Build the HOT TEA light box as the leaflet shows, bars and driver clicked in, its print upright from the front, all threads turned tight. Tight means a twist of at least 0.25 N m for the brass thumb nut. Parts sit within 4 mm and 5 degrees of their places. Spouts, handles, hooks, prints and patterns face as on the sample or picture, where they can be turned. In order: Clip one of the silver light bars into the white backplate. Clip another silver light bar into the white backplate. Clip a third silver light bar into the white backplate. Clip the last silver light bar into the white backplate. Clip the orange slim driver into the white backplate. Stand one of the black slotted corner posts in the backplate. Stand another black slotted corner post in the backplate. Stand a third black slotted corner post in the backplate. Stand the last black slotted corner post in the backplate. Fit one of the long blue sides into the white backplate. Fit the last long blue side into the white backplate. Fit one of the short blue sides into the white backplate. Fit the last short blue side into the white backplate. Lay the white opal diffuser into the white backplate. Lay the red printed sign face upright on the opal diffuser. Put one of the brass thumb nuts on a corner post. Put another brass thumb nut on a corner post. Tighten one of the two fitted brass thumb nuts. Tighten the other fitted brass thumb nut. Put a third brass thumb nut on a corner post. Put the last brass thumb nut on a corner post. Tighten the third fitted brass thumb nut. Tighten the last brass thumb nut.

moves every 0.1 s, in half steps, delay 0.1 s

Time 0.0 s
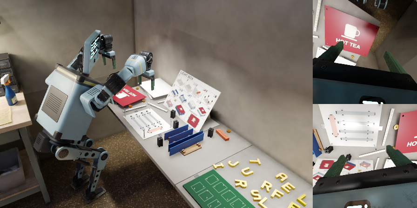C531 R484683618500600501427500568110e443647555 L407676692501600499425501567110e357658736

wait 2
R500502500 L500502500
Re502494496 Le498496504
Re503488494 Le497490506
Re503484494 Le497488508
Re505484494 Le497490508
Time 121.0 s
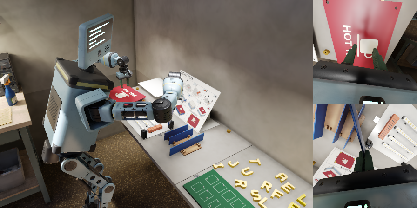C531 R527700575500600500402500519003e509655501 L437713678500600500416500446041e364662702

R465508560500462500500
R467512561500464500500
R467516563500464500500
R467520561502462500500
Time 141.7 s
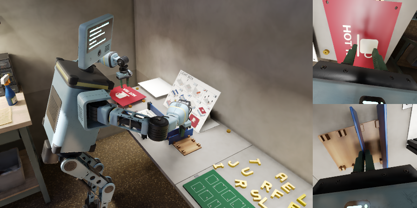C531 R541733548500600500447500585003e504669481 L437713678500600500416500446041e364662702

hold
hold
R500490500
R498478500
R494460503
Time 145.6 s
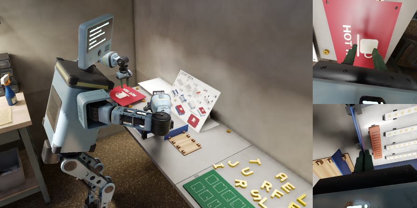C531 R504729567499600500447500585003e507668490 L437713678500600500416500446041e364662702

R500524500
R500516500
R500508500500500500515
R500504500
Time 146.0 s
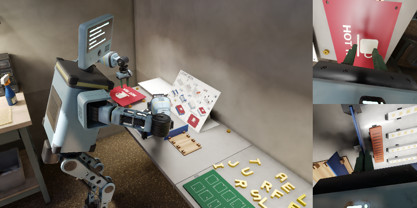C531 R504734567500600500447500585003e507671490 L437713678500600500416500446041e364662702

hold
hold
hold
hold
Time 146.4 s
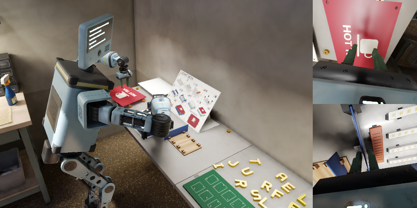C531 R504734567499600500447500585018e507671490 L437713678500600500416500446041e364662702

hold
R500490500e500490498 L494498501
R500480500e500486496 L487496505
R504464498e500480496 L477490509
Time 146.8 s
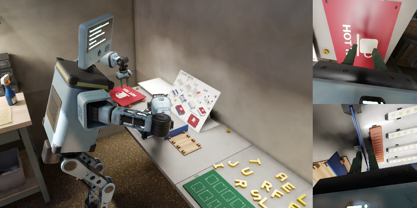C531 R504733567499600500447499585018e507670490 L436713678500600500416500446041e364661702

R513456495 L468488514
R531450491 L464486516
R548454487 L464486514
R569466482 L473490509
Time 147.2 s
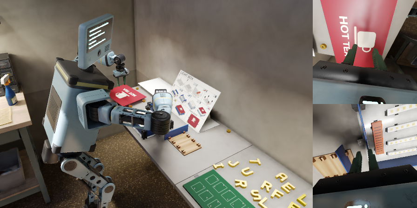C531 R509723566500600500447500585018e507666488 L429710681501600500416501446041e357661702

R581480477 L483494506
R587490478 L492498503
R581498479500500498503
R564504483
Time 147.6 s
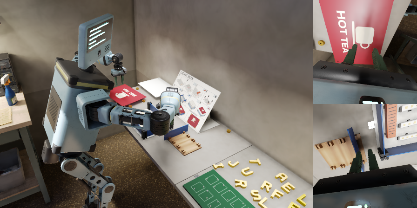C531 R526719561499600500447499585018e506665486 L426709682500600500416501446041e352661702

R546508487 L500500500
R525510495
R510512497
R502508500
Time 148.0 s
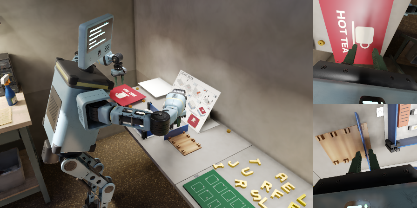C531 R535721559500600500447500585021e506665486 L426709682500600500416500446041e352661702

hold
hold
hold
R500506500
R500512500e500496500
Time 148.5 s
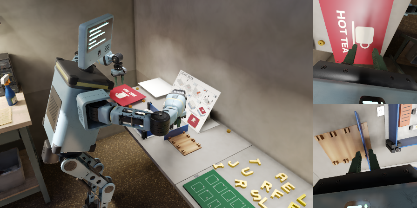C531 R535722559500600500447500585021e506666486 L426709682500600500416500446041e352661702

R500524500
R500532500
R498542500
R500538500
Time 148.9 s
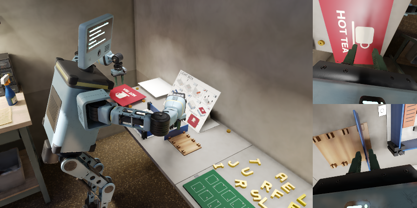C531 R534728558500600500447500585021e506667487 L426709682500600500416500446041e352661702

R500528500
R502516500
R500508500
hold
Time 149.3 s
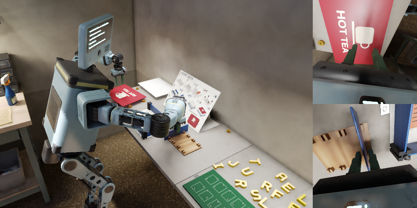C531 R535733559500600500447500585021e506669487 L426709682500600500416500446041e352661702

R500500500
R502500500500500500479
hold
hold
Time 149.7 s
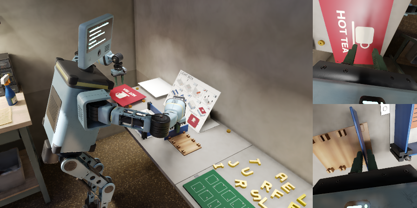C531 R535733559500600500447500585006e506669487 L426709682500600500416500446041e352661702

hold
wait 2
R500488500
R498474500
R498454502
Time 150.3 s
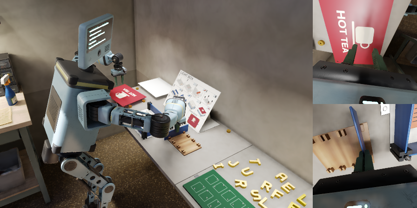C531 R535732559500600500447500585002e506669487 L426709682500600500416500446041e352661702

R495440506
R484430516
R469432529e506470517
R452448547e509474529
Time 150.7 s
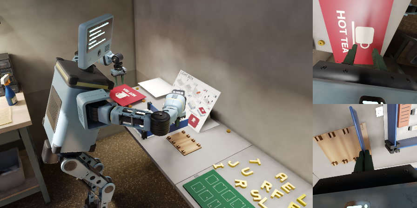C531 R533720560500600500447500585002e507665487 L426709682500600500416500446041e352661702

R439464559e511482544
R432478569e512488554
R427484572e511490562
R425486574e509492565
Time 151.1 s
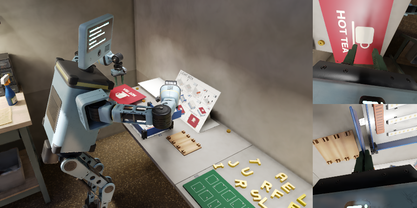C531 R521712572500600500447500585002e509661496 L426709682500600500416500446041e352661702

R425488576e506490569
R425494576
R425494574
R425494574
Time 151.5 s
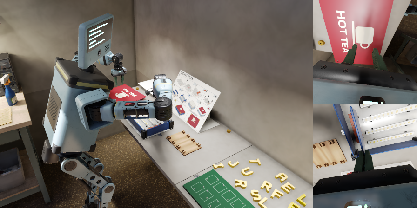C531 R505710588500600500447500585002e510659511 L426709682500600500416500446041e352661702

R425498574
R425502574
R425504574e480494588
R425506576e476496586
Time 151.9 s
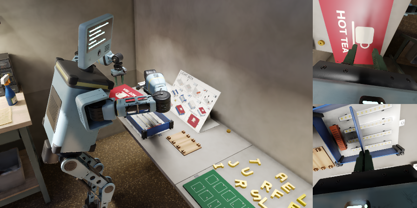C531 R489709604500600500447500585002e509659529 L426709682500600500416500446041e352661702

R427510572e470500585
R432514567e467504579
R441518560
R455524545
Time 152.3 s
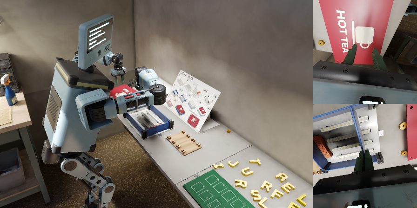C531 R474711620500600500447500585002e502658548 L426709682500600500416500446041e352661702

R470524531
R486518515
R495512506
R500508500
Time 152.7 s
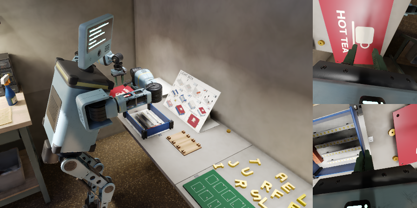C531 R466716627500600500447500585002e498661556 L426709682500600500416500446041e352661702

hold
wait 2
R500500500
R500504500
R500510500
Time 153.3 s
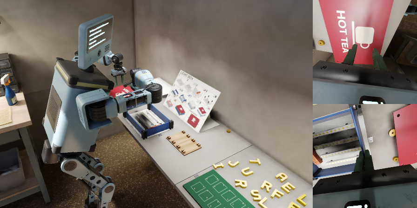C531 R466717627500600500447500585002e498662556 L426709682500600500416500446041e352661702

R500512500
R500512500
R500512500
R500510500
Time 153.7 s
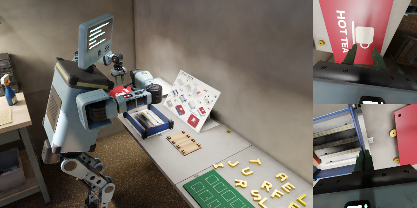C531 R466719627500600500447500585002e498663556 L426709682500600500416500446041e352661702

R500506500
hold
hold
R500500500
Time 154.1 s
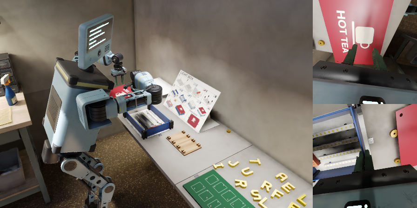C531 R466721627500600500447500585002e498664556 L426709682500600500416500446041e352661702

hold
R500502500
R500506500
R500512500
R500524500
R500536500
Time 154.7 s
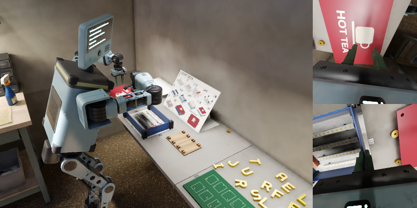C531 R466723627500600500447500585002e498665556 L426709682500600500416500446041e352661702

R500542500
R500540500e500514500
R500532500
R500522500
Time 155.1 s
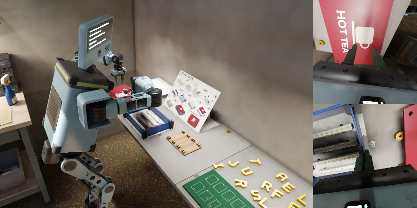C531 R466731627500600500447500585002e498669556 L426709682500600500416500446041e352661702

R500514500
R500510500500500500515
hold
hold
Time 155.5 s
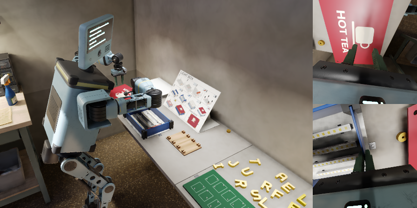C531 R466734627500600500447500585012e498671557 L426709682500600500416500446041e352661702

hold
hold
hold
hold
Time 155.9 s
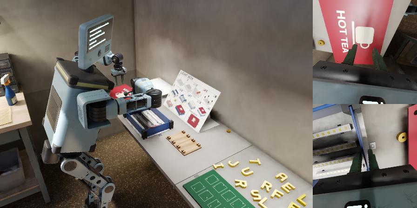C531 R466734627500600500447500585017e498671557 L426709682500600500416500446041e352661702

hold
R500490500
R500478500
R500462500500502500500
R500450500500506500500
R500446500500514500500
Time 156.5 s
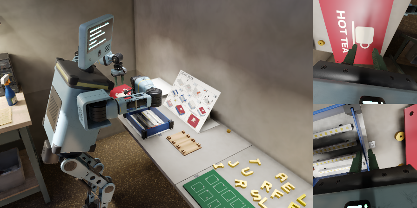C531 R466730627500600500447500585017e498669556 L426709682500600500416500446041e352661702

R500450500500520500500
R500462500500528500500
R500474500500534500500
R500482500500536500500e500484500
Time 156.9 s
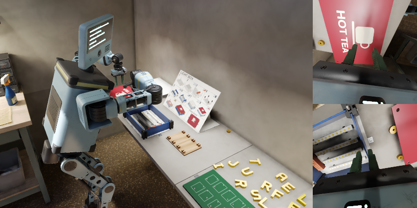C531 R466719627500600501460500592017e498664556 L426709682500600500416500446041e352661702

R500482500500534500500e500482498
R500484500500530500500
R500486500500526500500
R502490500500518500500
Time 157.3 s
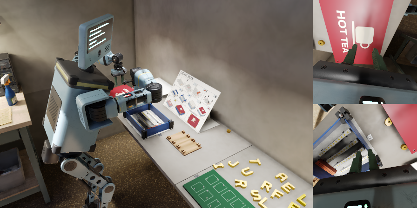C531 R466715627500600500484500599017e498661556 L426709682500600500416500446041e352661702

R500494500500510500500
R500498500
R500500500500502500500
hold
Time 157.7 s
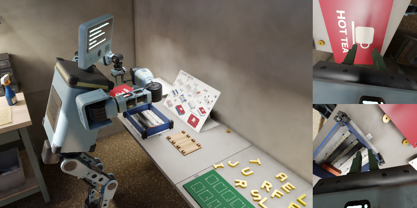C531 R466714627500600500493500600017e498660556 L426709682500600500416500446041e352661702

hold
hold
B502503500
B506508500
B510514500
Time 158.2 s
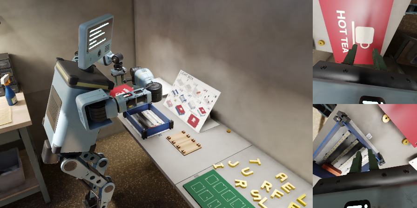C531 R466714627500600501494499600017e498660557 L426709682500600500416500446041e352661702

B514519500
B518524500
B521529500
B523533500
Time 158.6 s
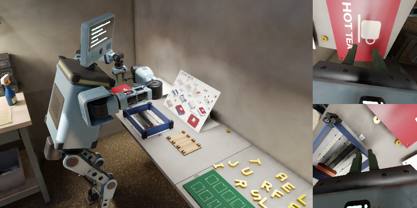C531 R467714637500600501494499600017e499660566 L427709692500600500416500446041e353661712

B524534500
B525535501
B526536501
B526537500
